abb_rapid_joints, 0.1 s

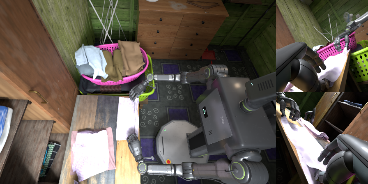R joints -3 31 89 93 -49 -73, 541 -352 367, 35 35 -87, 61 61 50, 25, tips 18 34 147, 25 78 150, 5 77 149, -15 77 144, -33 79 130. L joints 9 -2 77 82 -69 -85, 543 -1 371, 14 -70 -70, -30 64 -71, 26, tips 18 -33 147, 25 -77 149, 5 -77 149, -15 -77 145, -33 -80 130. Torso joints 656. Camera 624 276 1616, -8 -49 -87, -100 2 8
T_ROB_R: MoveAbsJ [-2.6,31.0,89.1,92.9,-49.0,-73.2], vmax, fine, tool0;
T_ROB_R: g_MoveTo 25.3;
T_ROB_R: Set_thumb [18.4,34.2,147.2];
T_ROB_R: Set_index [25.1,77.5,149.5];
T_ROB_R: Set_middle [4.6,77.1,149.2];
T_ROB_R: Set_ring [-15.0,76.9,144.4];
T_ROB_R: Set_little [-32.7,79.1,130.3];
T_ROB_L: MoveAbsJ [9.4,-1.9,76.6,82.0,-69.3,-84.9], vmax, fine, tool0;
T_ROB_L: g_MoveTo 25.8;
T_ROB_L: Set_thumb [18.4,-33.2,147.2];
T_ROB_L: Set_index [24.9,-76.9,148.8];
T_ROB_L: Set_middle [4.6,-76.7,148.9];
T_ROB_L: Set_ring [-14.9,-76.8,145.0];
T_ROB_L: Set_little [-32.5,-79.5,130.4];
Set_torso [655.9];

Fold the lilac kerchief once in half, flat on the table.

T_ROB_R: MoveAbsJ [-2.9,32.2,89.3,94.1,-48.9,-73.3], vmax, fine, tool0;
T_ROB_R: g_MoveTo 33.6;
T_ROB_R: Set_thumb [17.4,26.0,147.9];
T_ROB_R: Set_index [25.1,76.5,149.0];
T_ROB_R: Set_middle [4.5,77.2,148.9];
T_ROB_R: Set_ring [-14.7,77.0,144.9];
T_ROB_R: Set_little [-32.6,79.3,130.3];
T_ROB_L: MoveAbsJ [9.2,-1.0,77.8,82.6,-69.7,-83.9], vmax, fine, tool0;
T_ROB_L: g_MoveTo 28.5;
T_ROB_L: Set_thumb [18.4,-30.1,147.9];
T_ROB_L: Set_index [24.8,-76.9,148.7];
T_ROB_L: Set_middle [4.7,-76.7,148.9];
T_ROB_L: Set_ring [-15.0,-77.1,145.0];
T_ROB_L: Set_little [-32.5,-79.9,130.4];
